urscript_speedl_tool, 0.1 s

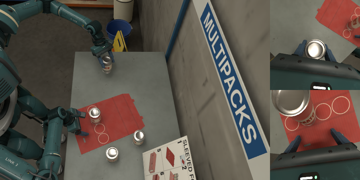R -176 1041 396, 43 89 15, 32 0 -95, 103. L -68 923 717, 33 87 -37, -74 0 -67, 56. Base. Camera 1878, 8 86 51, 100 -9 0

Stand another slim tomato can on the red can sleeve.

speedl(in_tool([-0.037, -0.114, -0.018, -0.17, -0.01, 0.41]), a=5) # right
rq_move(17) # right
speedl(in_tool([0.000, 0.000, 0.000, 0.00, 0.00, 0.00]), a=5) # left
rq_move(150) # left
set_base([0.000, 0.000, 0.00])
